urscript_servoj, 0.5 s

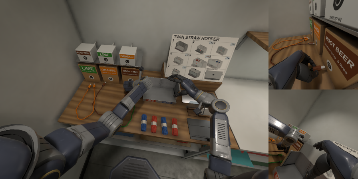R joints 62 22 -51 93 90 -57 -61, 544 -165 204, 48 57 -67, 53 42 74, 96, tips 15 -12 123, 21 106 124, 4 106 125, -13 107 122, -28 104 102. L joints -20 45 -11 45 -40 -88 136, 646 124 60, 54 5 -84, 9 -100 0, 5, tips 17 -33 124, 17 -60 125, 6 -45 63, -10 -43 56, -22 -42 51. Torso joints 669. Base. Camera 110 10 675, 63 9 -77, 14 -99 0
servoj([1.0811, 0.3811, -0.8842, 1.6181, 1.5785, -1.0012, -1.0710]) # right
rq_move(0) # right
set_thumb([0.015, -0.012, 0.123]) # right
set_index([0.021, 0.106, 0.124]) # right
set_middle([0.004, 0.106, 0.125]) # right
set_ring([-0.013, 0.107, 0.122]) # right
set_little([-0.028, 0.104, 0.102]) # right
servoj([-0.3540, 0.7838, -0.1970, 0.7808, -0.6921, -1.5310, 2.3765]) # left
rq_move(243) # left
set_thumb([0.017, -0.033, 0.124]) # left
set_index([0.017, -0.060, 0.125]) # left
set_middle([0.006, -0.045, 0.063]) # left
set_ring([-0.010, -0.043, 0.056]) # left
set_little([-0.022, -0.042, 0.051]) # left
set_torso([0.669])
set_base([0.000, 0.000, 0.0000])

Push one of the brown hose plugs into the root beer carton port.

servoj([-0.3467, 0.8389, -0.1923, 0.6915, -0.6890, -1.4923, 2.3858]) # left
rq_move(255) # left
set_thumb([0.020, -0.052, 0.118]) # left
set_index([0.019, -0.042, 0.118]) # left
set_little([-0.021, -0.041, 0.052]) # left
set_base([0.000, 0.000, -0.0003])
